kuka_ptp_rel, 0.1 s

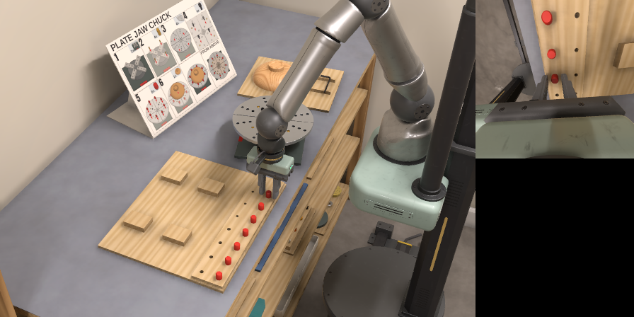R joints -43 24 10 119 -7 38 148, 309 340 36, 0 0 -100, 100 -2 0, 27. Torso joints 479. Base. Camera -141 1509 1205, 32 -69 -65, -91 -42 0

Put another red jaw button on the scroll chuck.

GRIP(0.0)
